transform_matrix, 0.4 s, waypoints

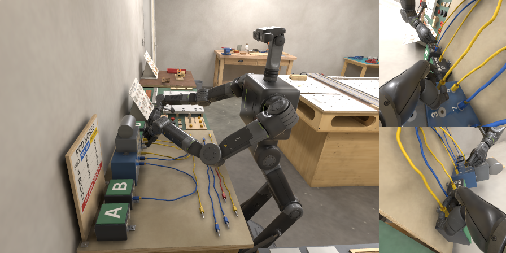R 576 -407 32, 47 11 -87, -7 99 9, 3, tips 19 34 106, 18 58 108, 7 46 62, -10 44 55, -22 42 50. L 579 -101 94, 51 -3 -86, 6 100 0, 2, tips 18 -34 106, 18 -59 107, 6 -45 62, -10 -44 55, -23 -43 50. Base. Camera 483 1093 784, -10 -90 -43, -99 9 5
right matrix: -0.879 -0.067 0.471 0.576 -0.014 0.993 0.114 -0.407 -0.476 0.094 -0.874 0.032; gripper: 0.003; thumb: 0.019 0.034 0.106; index: 0.018 0.058 0.108; middle: 0.007 0.046 0.062; ring: -0.010 0.044 0.055; little: -0.022 0.042 0.050
left matrix: -0.857 0.057 0.513 0.579 0.047 0.998 -0.032 -0.101 -0.514 -0.003 -0.858 0.094; gripper: 0.002; thumb: 0.018 -0.034 0.106; index: 0.018 -0.059 0.107; middle: 0.006 -0.045 0.062; ring: -0.010 -0.044 0.055; little: -0.023 -0.043 0.050
base: 0.000 0.000 0.000

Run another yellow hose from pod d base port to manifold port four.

right matrix: -0.879 -0.068 0.472 0.581 -0.015 0.993 0.114 -0.407 -0.476 0.093 -0.874 0.033; gripper: 0.000; thumb: 0.019 0.045 0.100; index: 0.020 0.047 0.101
left matrix: -0.857 0.058 0.513 0.587 0.048 0.998 -0.033 -0.100 -0.514 -0.003 -0.858 0.093; gripper: 0.000; thumb: 0.017 -0.044 0.102; index: 0.020 -0.047 0.099; little: -0.022 -0.042 0.051
